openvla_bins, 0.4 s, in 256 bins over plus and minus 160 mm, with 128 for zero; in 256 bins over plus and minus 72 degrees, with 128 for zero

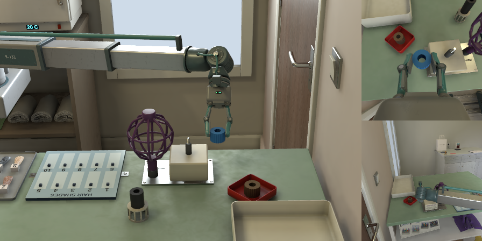R 106 31 1593, -6 93 -37, -99 -2 11, 42. Camera 899, -3 -88 -47

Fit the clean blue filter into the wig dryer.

87 118 113 129 152 140 87
